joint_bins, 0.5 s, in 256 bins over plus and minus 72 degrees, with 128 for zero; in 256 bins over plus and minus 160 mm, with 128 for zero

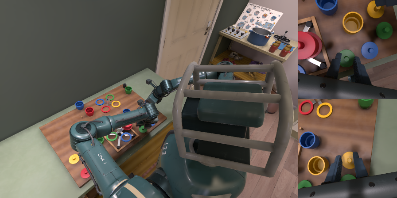R joints 106 64 -123 119 -116 46 47, 479 -243 77, 47 19 -86, 34 -94 -1, 26. L joints 89 -1 -101 101 66 -75 -103, 376 -125 68, 30 -17 -94, -50 -86 0, 28. Torso joints 432. Base. Camera 5 315 849, 44 -55 -71, -71 -70 9

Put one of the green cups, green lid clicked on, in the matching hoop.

128 128 128 128 128 128 128 61 124 127 124 126 124 131 129 54 128 128 128 128
